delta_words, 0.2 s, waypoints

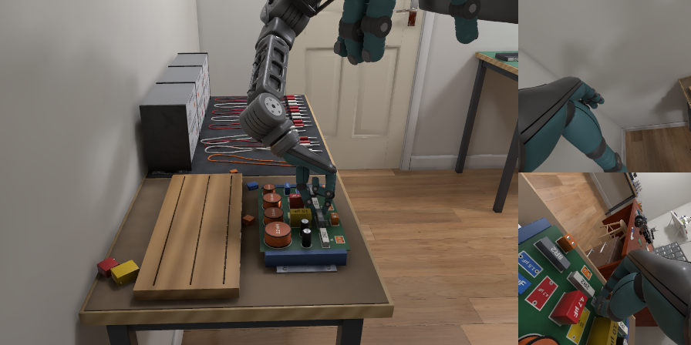R 117 466 747, 5 91 -41, 100 -4 2, 0, tips 15 36 124, 16 59 125, 7 44 65, -10 42 57. L 118 55 339, 0 100 0, 90 0 43, 96, tips 15 12 123, 21 -106 124, 4 -106 125, -13 -107 122. Base. Camera 514, 0 45 89, 100 1 0

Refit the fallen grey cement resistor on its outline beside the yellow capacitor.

R down 2 close 1t501506498i501494498m500500500r500499501 B500500500
